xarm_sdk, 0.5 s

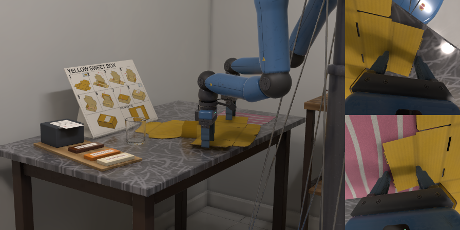R 554 -228 775, -3 5 -100, -48 87 5, 70. L 336 171 776, 2 -4 -100, -48 88 -5, 70. Base. Camera -893 1571 1271, 70 -69 -21, -70 -71 1
right.set_servo_cartesian([554.2, -227.5, 775.3, 176.9, -0.1, -151.2])
right.set_gripper_position(634)
left.set_servo_cartesian([336.4, 170.8, 775.5, -177.3, -0.4, -151.2])
left.set_gripper_position(637)
base.move(0.0, 0.0, 0.0)

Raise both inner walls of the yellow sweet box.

right.set_servo_cartesian([547.3, -215.4, 787.5, 177.0, 0.0, -151.2])
left.set_servo_cartesian([342.1, 160.1, 787.4, -177.3, -0.3, -151.2])
